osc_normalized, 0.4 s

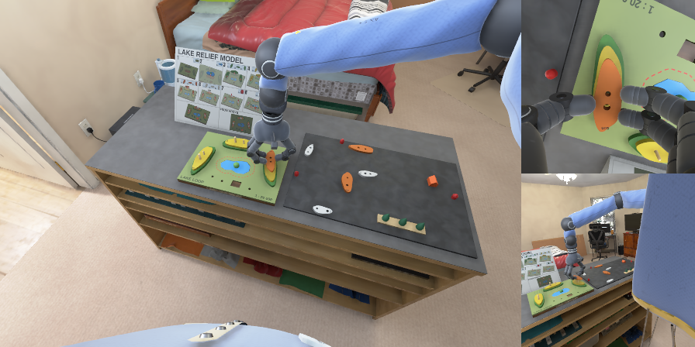R 701 93 79, 0 0 -100, -20 98 0, 27, tips 0 -26 159, 15 23 160, -15 23 160. Base. Camera 132 12 717, 61 13 -78, 20 -98 0

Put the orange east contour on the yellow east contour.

[0.002, 0.000, -0.066, -0.008, 0.005, -0.009, 0.84, 0.000, 0.000, 0.000, 0.000, 0.000, 0.000, 0.000, 0.000, 0.000, 0.000, 0.000, 0.000]
